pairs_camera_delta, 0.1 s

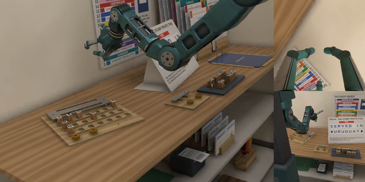R -186 -185 1399, -70 18 69, -47 -85 -25, 91, tips 0 -24 152, 20 12 152, -99 57 134. Base. Camera 519, -8 -94 -34

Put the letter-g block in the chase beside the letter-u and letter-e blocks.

position x=-26 y=+56 z=-24 rotation rx=+2.4 ry=-10.0 rz=-15.9 grip=-1 thumb thumb_x=+0 thumb_y=+1 thumb_z=+0 index index_x=+0 index_y=+0 index_z=+0 middle middle_x=+0 middle_y=+0 middle_z=+0 | base forward=+0 left=+0 turn_left=+0.0
